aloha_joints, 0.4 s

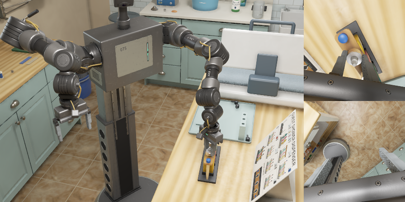R joints -19 132 16 113 -65 32 134, 417 -476 407, 0 0 -100, 0 -100 0, 110. L joints 96 -1 -127 67 -57 19 -112, 599 76 143, 0 0 -100, -100 6 0, 33. Torso joints 927. Base. Camera 1488 -884 1230, -69 50 -53, 60 80 -3
[1.678, -0.017, -2.225, 1.175, -0.993, 0.340, -1.950, 0.30, -0.334, 2.301, 0.286, 1.979, -1.136, 0.562, 2.338, 1.00, 0.927, 0.000, 0.000, 0.000]

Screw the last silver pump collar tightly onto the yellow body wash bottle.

[1.709, -0.034, -2.292, 1.194, -0.930, 0.380, -2.639, 0.27, -0.330, 2.306, 0.287, 1.972, -1.140, 0.572, 2.333, 1.00, 0.924, 0.000, 0.000, 0.000]
